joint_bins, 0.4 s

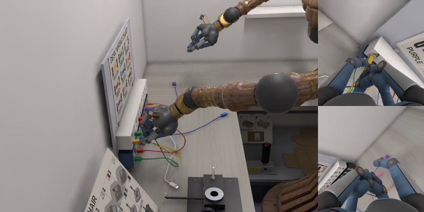R joints 88 109 -101 126 52 -32 -116, 701 -466 245, 78 5 -63, -63 -4 -78, 0, tips 0 27 137, 22 0 179, 0 -26 94, -23 1 179. L joints 53 104 -112 114 36 -52 -86, 829 289 156, 77 5 -64, 63 4 77, 0, tips 0 -26 137, 10 -15 175, 0 26 94, -11 -15 176. Torso joints 190. Base. Camera 509 1443 962, 17 -86 -49, -98 -17 -6

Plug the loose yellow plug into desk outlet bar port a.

127 128 128 127 128 128 128 0 128 128 128 128 128 128 128 128 128 128 128 128 125 128 128 123 131 130 125 0 128 128 128 128 128 128 128 128 128 128 128 128 128 128 128 128
